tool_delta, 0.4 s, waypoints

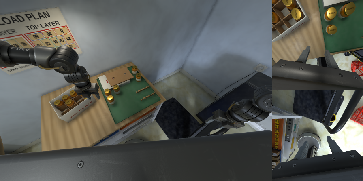R 471 566 149, 0 100 0, 90 0 -43, 62. L -272 506 297, 0 100 0, 100 0 8, 50. Base. Head -5 55. Camera 726, 0 82 57, 100 0 0

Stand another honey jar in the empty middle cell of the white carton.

R499499500 L500500500500499499500 B500500619
